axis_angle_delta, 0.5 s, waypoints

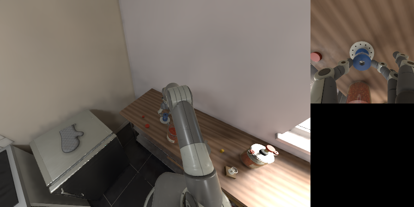R 698 187 89, 0 0 -100, 47 -88 0, 49, tips 0 -38 176, 30 95 176, 0 34 178, -30 95 176. Base. Camera 21 171 883, 71 13 -69, 18 -98 0

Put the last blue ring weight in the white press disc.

position: 0.0 0.2 -0.6; gripper: 3.5; thumb: 0.0 1.2 -0.2; index: 0.0 -0.1 0.0; middle: 0.0 -1.8 -0.4; ring: 0.0 0.0 0.0
base: 0.0 0.0 0.0
